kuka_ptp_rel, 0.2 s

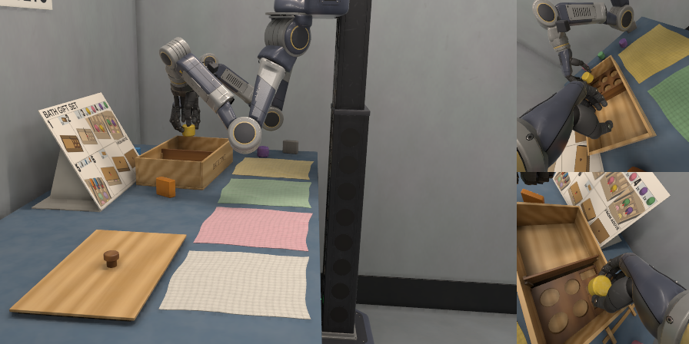R joints 11 17 -23 110 19 -98 -8, 428 -91 139, -16 0 -99, 85 51 -13, 39, tips 15 19 124, 21 73 125, 3 74 125, -12 67 121, -27 69 110. L joints 41 33 -41 109 68 -115 -53, 372 141 202, 0 0 -100, 1 100 0, 30, tips 15 -24 124, 21 -69 125, 4 -69 125, -12 -70 121, -27 -72 109. Torso joints 636. Base. Camera 34 1750 475, 8 -96 -26, -100 -8 2

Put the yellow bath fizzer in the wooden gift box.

R: PTP_REL {A1 3.11, A2 -4.66, A3 0.69, A4 5.59, A5 2.99, A6 -3.97, A7 -8.66}
R: GRIP(24.1)
